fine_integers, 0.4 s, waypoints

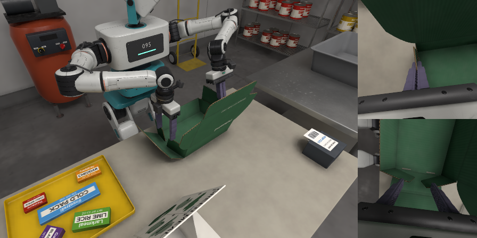R 466 -138 104, -1 0 -100, 100 -1 -1, 81. L 511 164 135, 29 0 -96, -1 -100 0, 2. Base. Camera 999 -524 734, -58 49 -65, 64 76 1
46558,-13791,10356,-22271,-22128,109,8106,51072,16410,13486,-31082,238,-4539,234,0,0,0

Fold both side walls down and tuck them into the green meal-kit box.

46627,-13250,9023,-22329,-22196,97,5719,51075,16484,12793,-31132,231,-4375,13,4,1,0
